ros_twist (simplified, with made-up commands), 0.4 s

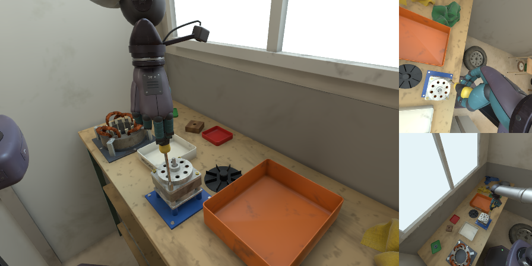R 417 -252 1120, 13 45 -88, -39 -79 -46, 30, tips 16 24 124, 24 68 126, 5 71 125, -10 42 57, -22 42 51. Base. Camera 221 -652 1360, 51 69 -51, 78 -62 -5

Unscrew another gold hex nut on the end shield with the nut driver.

twist: {linear: {x: 0.007, y: 0.002, z: -0.002}, angular: {x: 0.02, y: 0.01, z: 2.20}}
gripper: {position: 0.016}
thumb: {thumb_x: 0.000, thumb_y: 0.000, thumb_z: 0.000}
index: {index_x: 0.000, index_y: 0.000, index_z: 0.000}
middle: {middle_x: 0.000, middle_y: 0.000, middle_z: 0.000}
ring: {ring_x: 0.000, ring_y: 0.004, ring_z: -0.003}
little: {little_x: 0.000, little_y: 0.000, little_z: 0.000}
cmd_vel: {linear: {x: 0.000, y: 0.000}, angular: {z: 0.000}}
